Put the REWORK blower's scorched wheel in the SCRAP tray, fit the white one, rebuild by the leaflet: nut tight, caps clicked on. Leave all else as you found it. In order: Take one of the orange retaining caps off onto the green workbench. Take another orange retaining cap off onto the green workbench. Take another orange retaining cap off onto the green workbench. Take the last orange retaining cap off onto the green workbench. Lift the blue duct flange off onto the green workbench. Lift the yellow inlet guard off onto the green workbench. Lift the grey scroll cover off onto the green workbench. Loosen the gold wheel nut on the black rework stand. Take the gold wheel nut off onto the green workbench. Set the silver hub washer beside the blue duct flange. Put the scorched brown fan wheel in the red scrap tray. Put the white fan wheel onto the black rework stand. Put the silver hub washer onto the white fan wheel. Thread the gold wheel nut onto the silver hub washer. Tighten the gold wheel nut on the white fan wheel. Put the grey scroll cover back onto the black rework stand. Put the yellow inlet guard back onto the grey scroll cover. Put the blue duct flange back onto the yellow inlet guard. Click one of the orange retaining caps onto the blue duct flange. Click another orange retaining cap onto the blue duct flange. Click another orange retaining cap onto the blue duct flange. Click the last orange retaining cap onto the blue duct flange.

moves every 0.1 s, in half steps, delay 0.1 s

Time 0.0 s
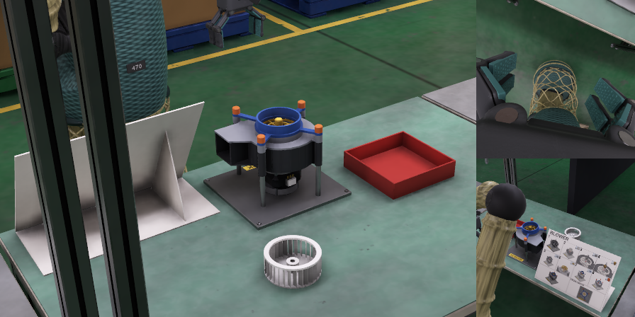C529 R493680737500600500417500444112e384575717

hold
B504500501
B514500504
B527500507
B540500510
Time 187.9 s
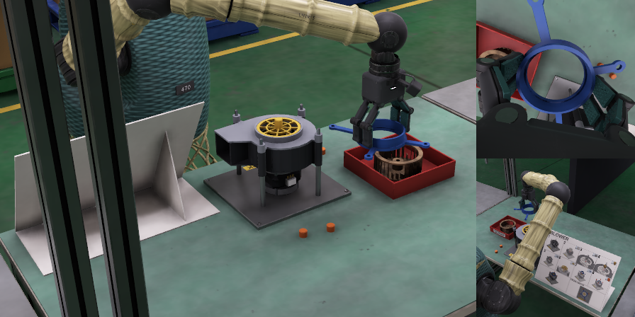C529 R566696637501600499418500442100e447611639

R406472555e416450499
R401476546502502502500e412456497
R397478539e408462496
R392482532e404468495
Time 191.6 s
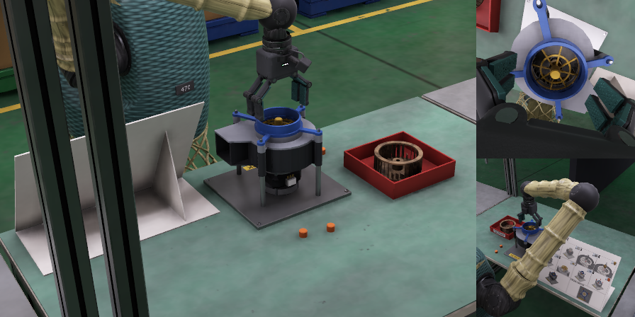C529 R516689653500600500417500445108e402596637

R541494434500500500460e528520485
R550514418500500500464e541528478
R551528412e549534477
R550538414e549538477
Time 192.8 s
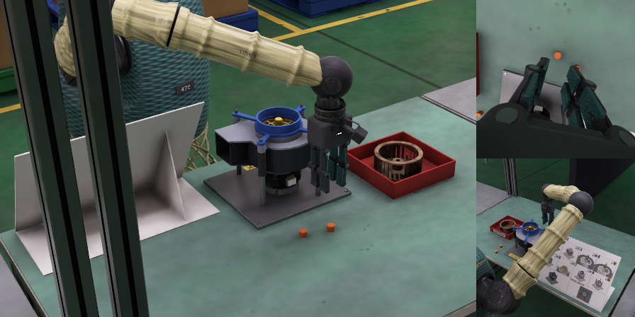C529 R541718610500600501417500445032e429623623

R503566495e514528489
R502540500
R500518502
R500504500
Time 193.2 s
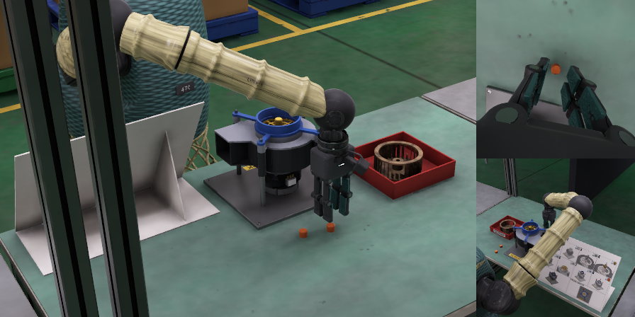C529 R541730609500600500417500445032e431627621

hold
hold
R498508502
R498518502
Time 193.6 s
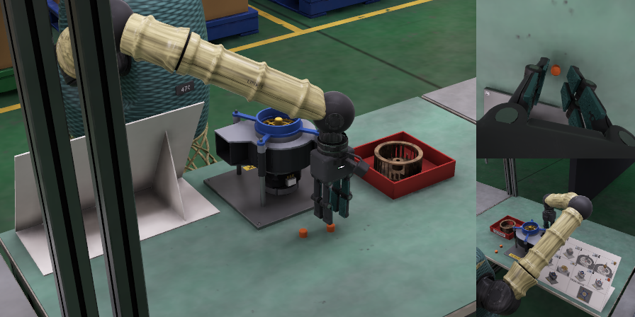C529 R541731609500600500417500445032e431627621

R500532500
R500538500
R500532500
R500518500e501512494
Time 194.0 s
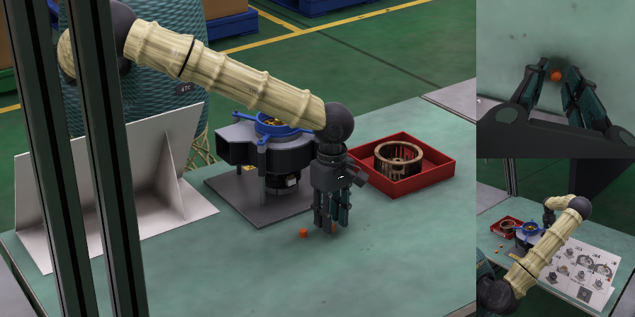C529 R541738609500600500417500445032e433630621

R500506500
hold
hold
R500500502500500500476
hold
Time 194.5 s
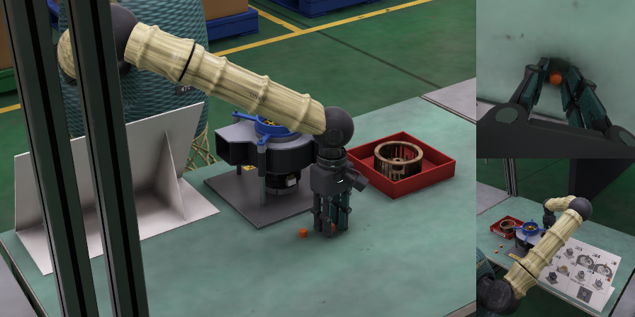C529 R541739609500600500417500445032e433631620

hold
hold
hold
hold
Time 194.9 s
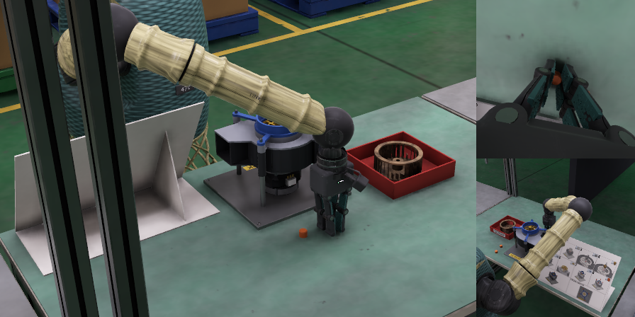C529 R541739609500600500417500445013e433631620

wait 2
R500486500
R500472502
R499448506
R498430511e482468511
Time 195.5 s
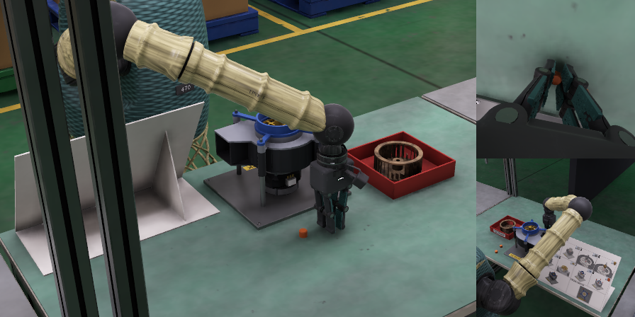C529 R541736609500600500417500445013e433629621

R498414521e478462514
R495410531e479456518
R495408541e480452524
R494412548e480452526
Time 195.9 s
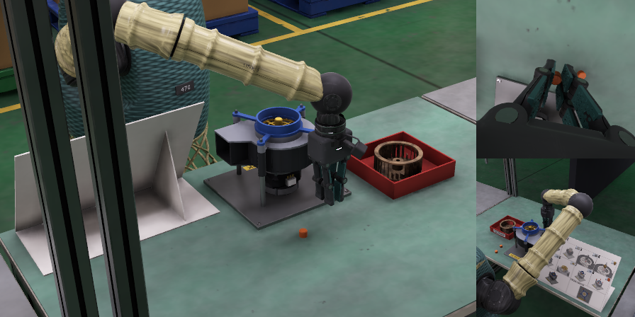C529 R540717614501600500417500445013e427618625

R493416554e482454526
R494418558e483454527
R491422563e483456527
R491426565e485458529
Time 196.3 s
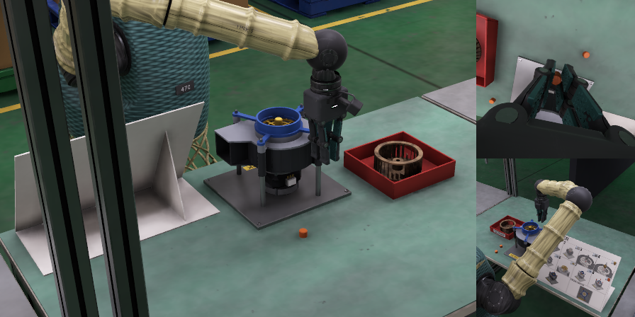C529 R538698626501600500417500445013e422607631

R493434562e487462527
R494446558e490470524
R496468543e495480517
R497490527e497492509
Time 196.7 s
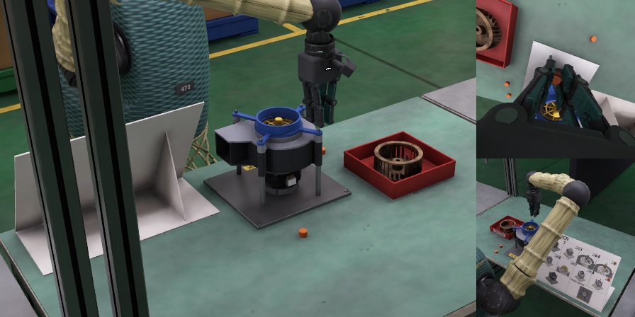C529 R537685639500600500417500445013e420601637

R500498510
hold
R500500500
hold
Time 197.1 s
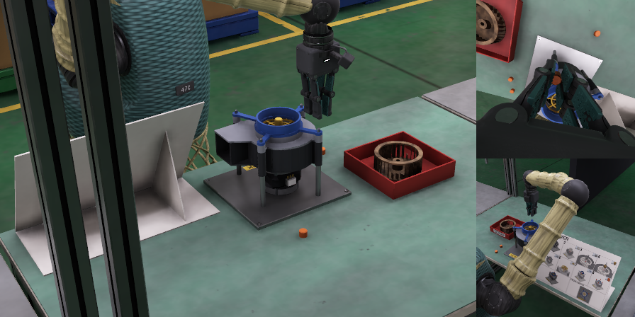C529 R536685641500600500417500445013e420600637

R500502500
R502514502
R503528504
R503536504
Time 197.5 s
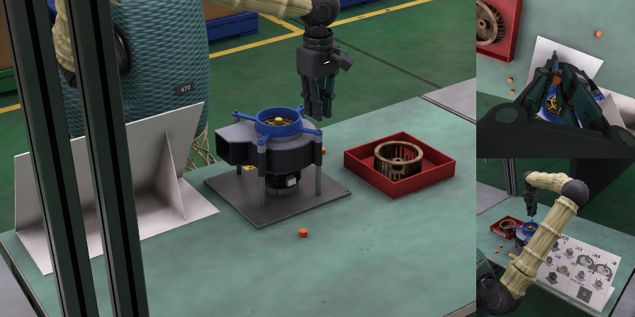C529 R537688642500600500417500445013e421601637

R503536504
R502530502e506512491
R500524502e504512489
R500522500
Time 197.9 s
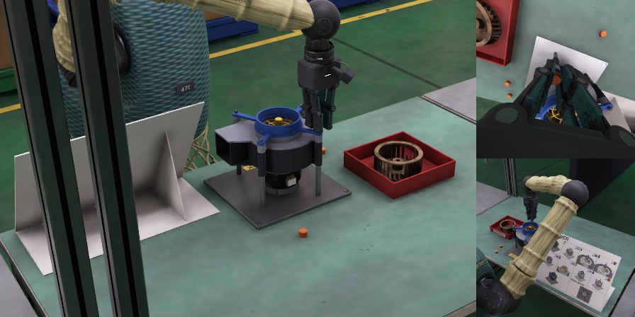C529 R537695642500600500417500445013e423603635

R500518500
R498510502
R498504502
R498498500
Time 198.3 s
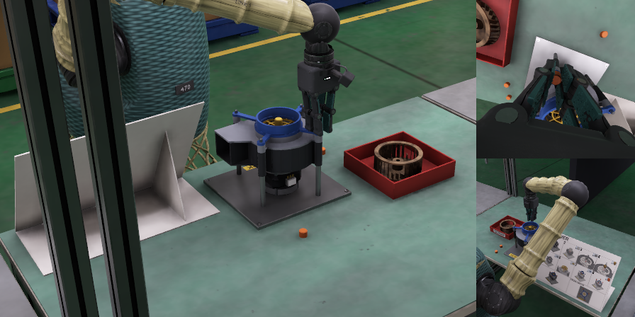C529 R537695642500600500417500445013e423603635

R498492502
hold
hold
R498492502500500500519
hold
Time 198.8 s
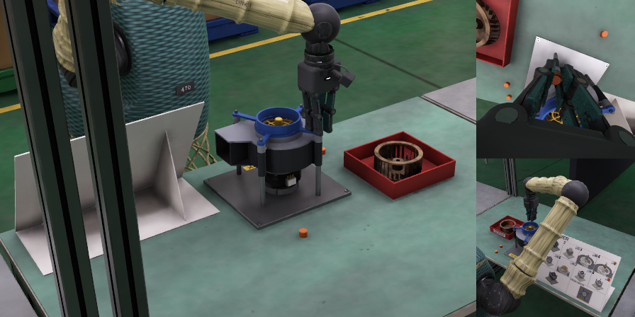C529 R537695642500600500417500445014e423603635

hold
R500498500
hold
hold
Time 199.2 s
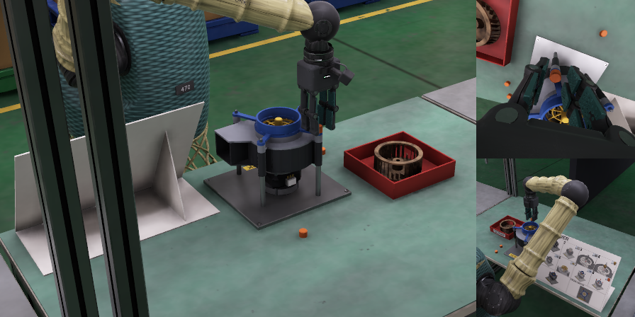C529 R537694642500600500417500445032e422603635

hold
R500486502
R500472500
R499458496e491492504
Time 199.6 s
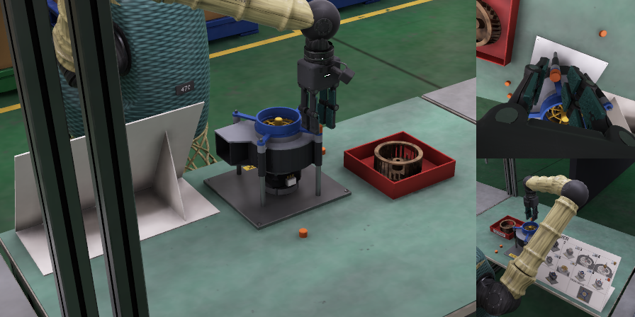C529 R537691642500600500417500445032e422601636

R498452488e486494500
R490470465e482502493
R482498442e479512483
R478524425e479524473
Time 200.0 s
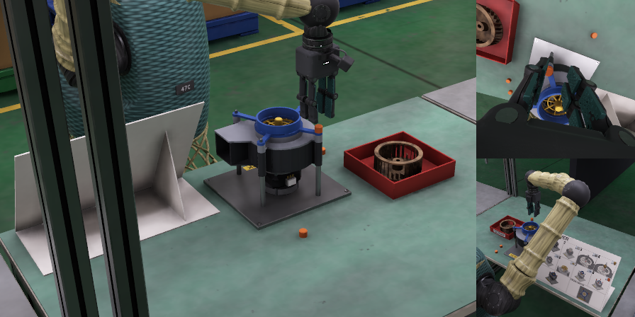C529 R535685635500600500417500445032e418602634

R475540415e478534467
R475556417e482538467
R476564423e486538468
R480572433e492538469
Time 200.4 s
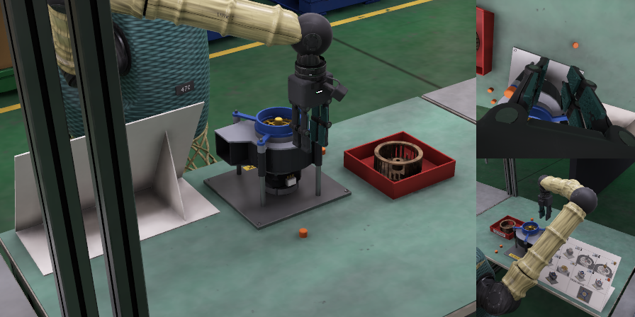C529 R530695619500600501417501445032e415608629

R482582442e497542470
R486590456e501542473
R490594467e508542476
R494592479e511538480
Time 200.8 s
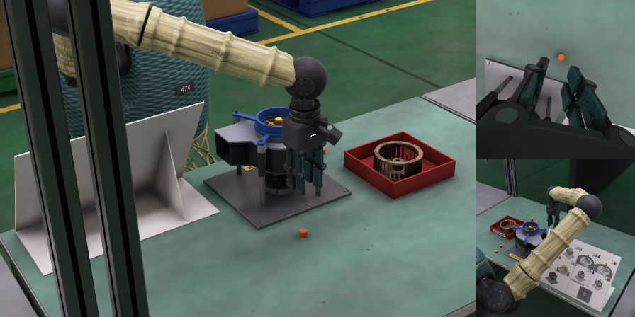C529 R526716606500600501417500445032e414619621

R496584489e513534481
R497560494e510524488
R498536500e507514493
R500516502
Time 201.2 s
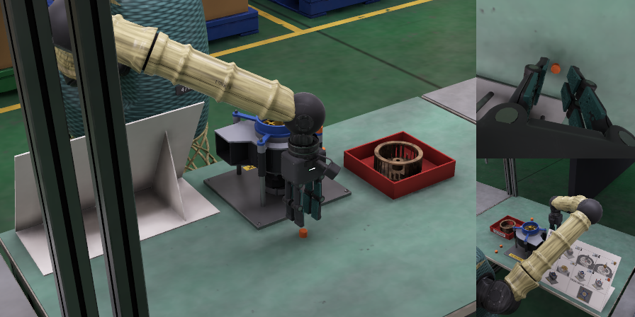C529 R526730605500600500417500445032e417625618

hold
hold
hold
R500506500
R500518500
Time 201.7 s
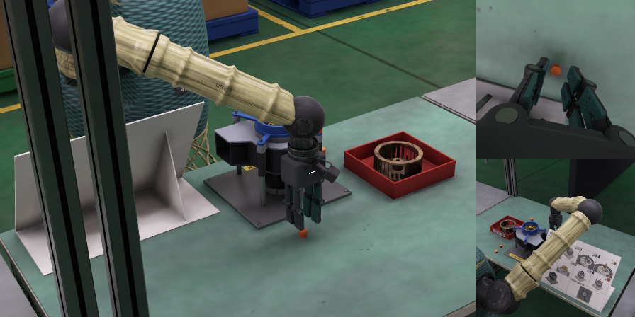C529 R526731605500600500416500445032e417625618

R498532500
R500538500
R500530502
R500518502e503512495
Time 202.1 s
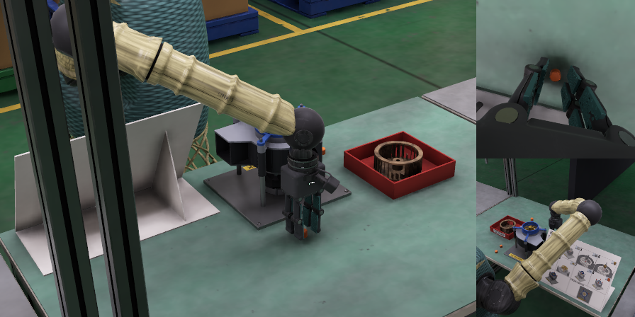C529 R526738604500600500416500445032e419627617

Re499508496
hold
hold
R500500502500500500476
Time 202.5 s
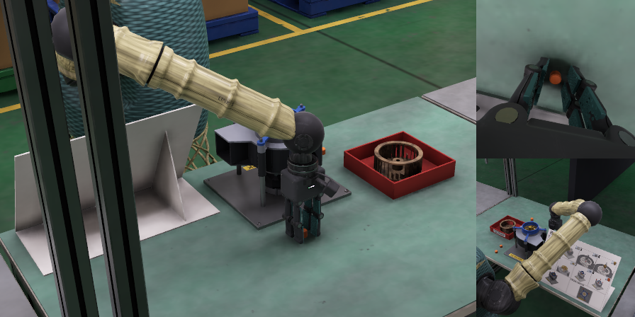C529 R526739605500600500416500445032e419629617

R500500500
hold
hold
hold
hold
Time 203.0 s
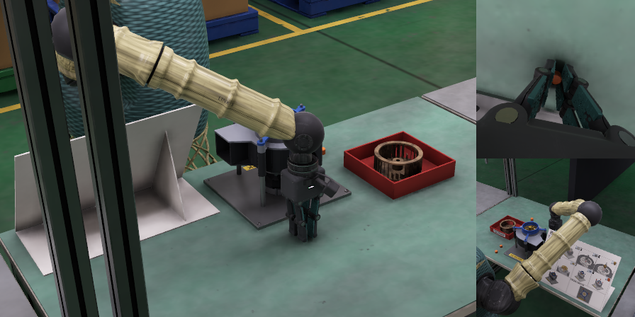C529 R526739605500600500416500445014e419629617

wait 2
R500488502
R500472502
R499446504e485478509
R495426507e478470512
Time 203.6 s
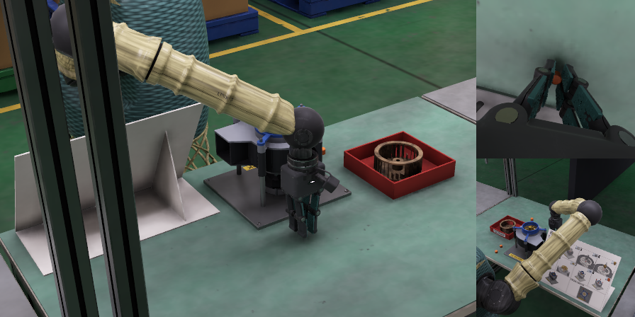C529 R526735605500600500416500445014e418627617

R488412514e468460516
R482406524e463456519
R475406533e459454522
R469412542e456454524
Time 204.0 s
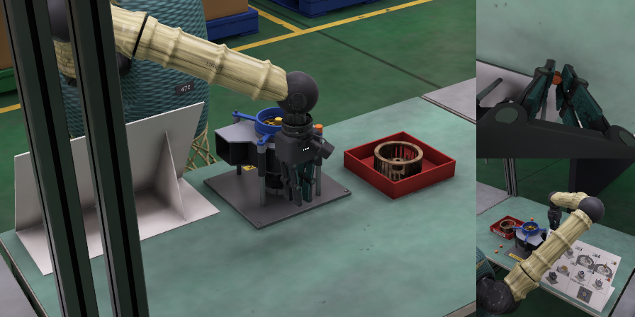C529 R522713610501600500416501445013e409617622

R464418547e452456525
R460422552e449460523
R457424556e448460526
R456428559e448464526
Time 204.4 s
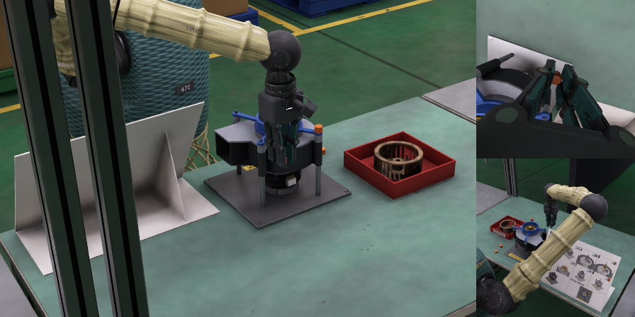C529 R513696621501600500417501445013e398607627

R457436556e452470525
R462446549e457474522
R472468536e470484514
R484486523e483492507
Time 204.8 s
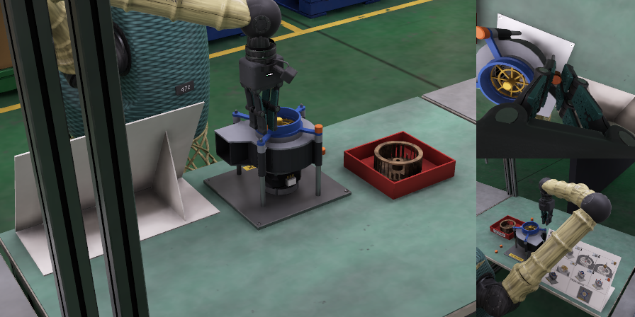C529 R505685631501600500417500445013e388602632

R492498512
hold
hold
hold
R504514501
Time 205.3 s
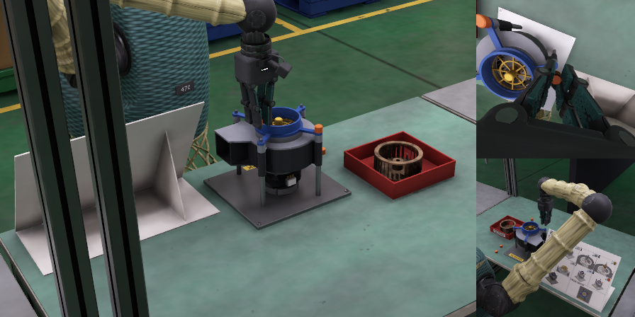C529 R504684632500600500417500445013e387601632

R507528503
R505538503
R503538504e510512490
R500532502e506512489
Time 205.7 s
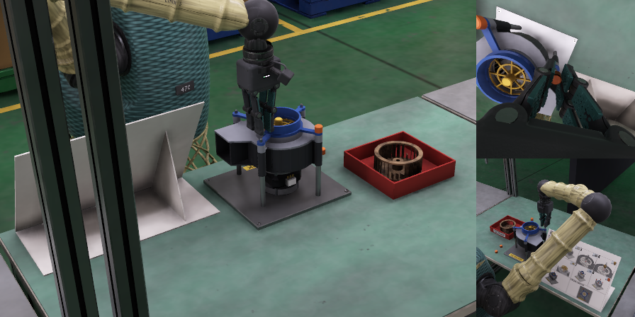C529 R505691633500600500417500445014e389603631

R500526500e505508493
R500522500e505506495
R500518502e505506495
R500510500
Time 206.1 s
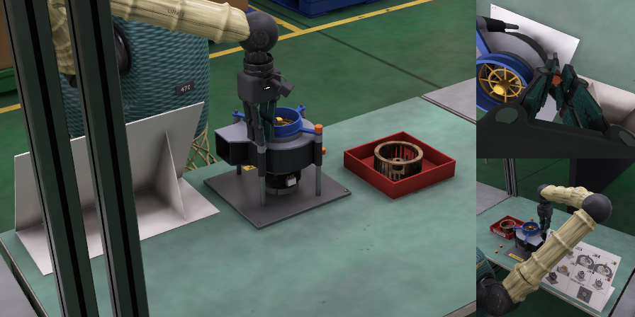C529 R505695633500600500417500445014e390604630

R500504500
R500498500
R500492500
hold
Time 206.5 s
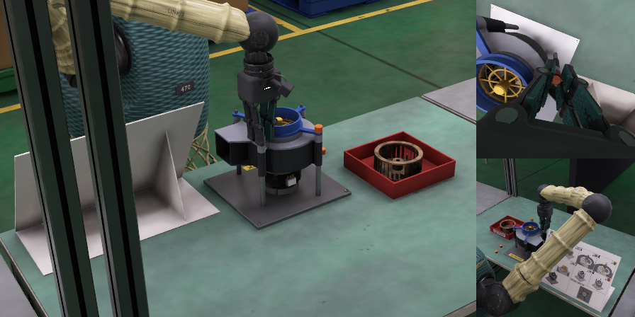C529 R505695633500600500417500445013e390604630

hold
R500492500498500500518
hold
R500492502500500500500
hold
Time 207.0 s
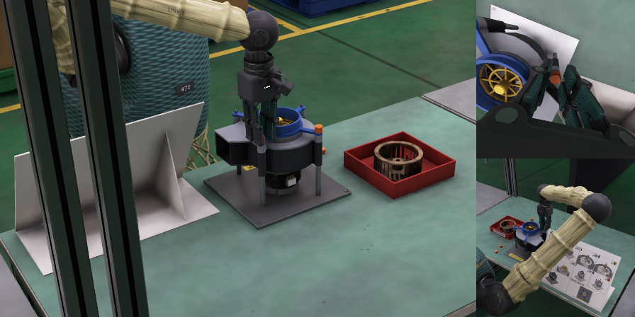C529 R505694633500600500417500445032e390603630

hold
hold
R500500500
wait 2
R500486502
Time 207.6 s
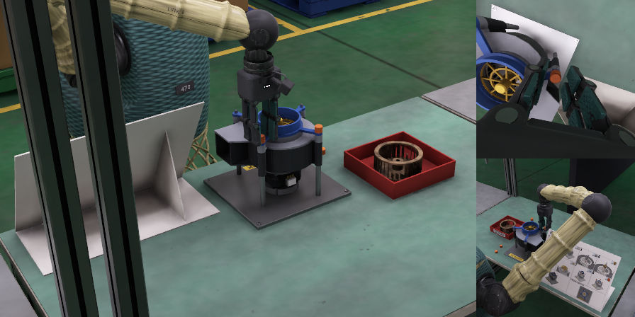C529 R505694633500600500417500445032e390603630

R500472502
R501458508e494490509
R507452517e498488513
R518462544e515480518
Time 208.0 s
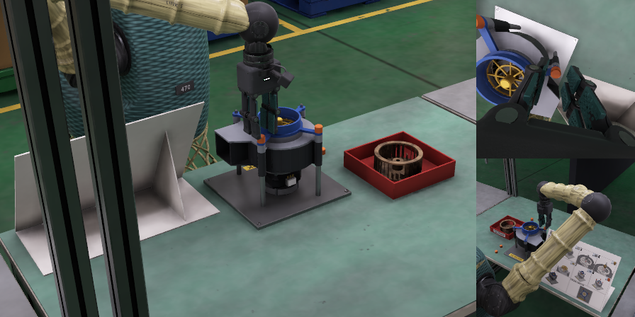C529 R505689633500600500417500445032e389602632

R529476572e532472523
R537492591e545470526
R540502599e554472529
R540508599e558476530
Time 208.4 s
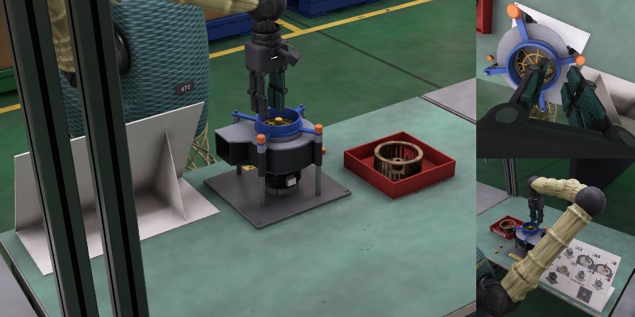C529 R511683650500600499417500445032e398595638

R540512600e560478530
R540516600e564478531
R540520599e567480533
R538528597e569484532
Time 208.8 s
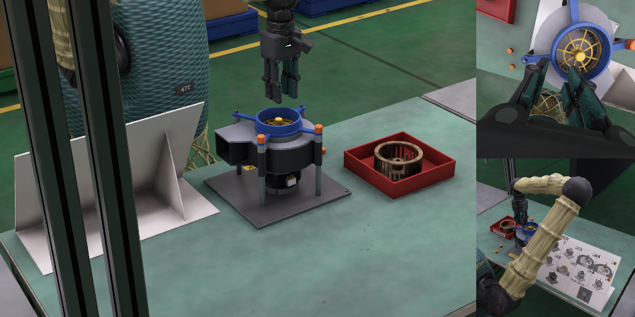C529 R520686671500600499417499445032e412589646

R537536595e571490534
R537544591e575494533
R534556585e577500533
R530568576e578504529
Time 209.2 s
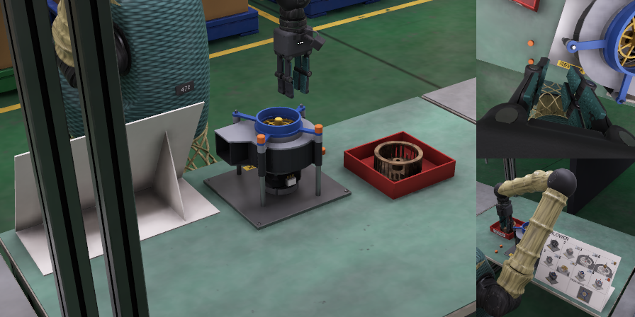C529 R528694691500600499417499445032e429587654

R526580566e578512527
R522590553e577518523
R515596540e572524518
R509594525e565526513
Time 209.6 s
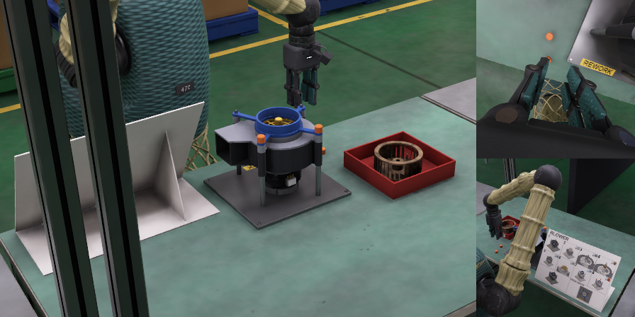C529 R533710703499600499417499445032e442590659

R504588513e556526508
R503566508e540522505
R500540502e523514504
R498518500
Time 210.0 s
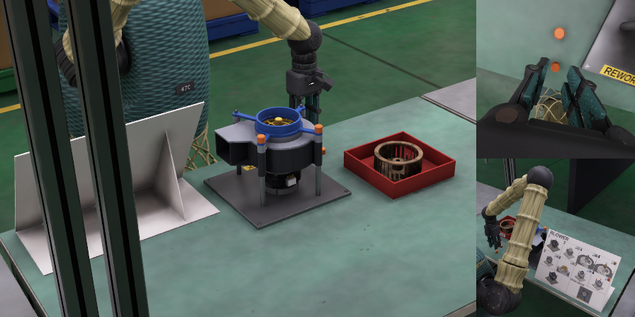C529 R535729707500600500417500445032e455595661

hold
hold
hold
R502508500
